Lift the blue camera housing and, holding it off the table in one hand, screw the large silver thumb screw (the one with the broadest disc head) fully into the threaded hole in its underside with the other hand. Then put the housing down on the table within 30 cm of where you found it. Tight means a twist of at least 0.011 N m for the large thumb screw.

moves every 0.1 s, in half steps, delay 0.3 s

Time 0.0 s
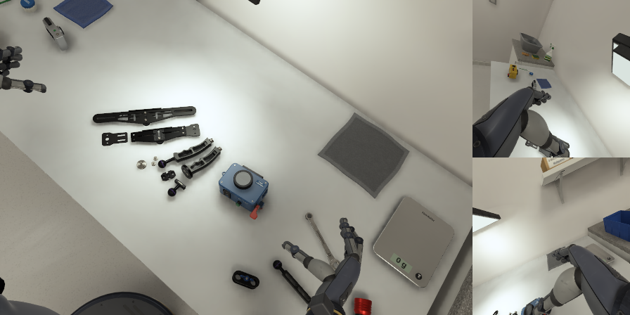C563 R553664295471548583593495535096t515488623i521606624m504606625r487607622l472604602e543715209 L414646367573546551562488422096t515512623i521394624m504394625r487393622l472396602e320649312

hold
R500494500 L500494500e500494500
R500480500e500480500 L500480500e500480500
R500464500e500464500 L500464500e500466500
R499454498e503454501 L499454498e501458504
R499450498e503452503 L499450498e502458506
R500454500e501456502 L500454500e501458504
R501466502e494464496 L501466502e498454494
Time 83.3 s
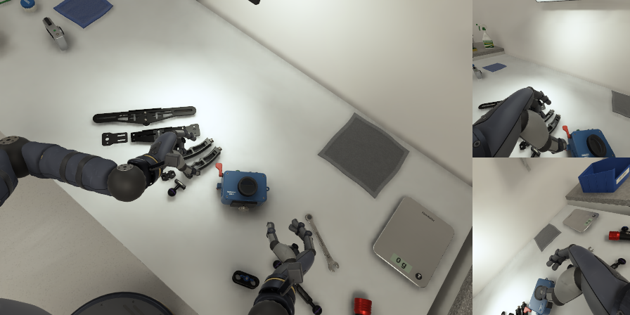C563 R543688305476541588595531512041t515519625i524575626m507574625r490540566l479539560e540703191 L493701353564575514516505401052t515499624i515407626m506456574r490460566l478461559e393694343

done
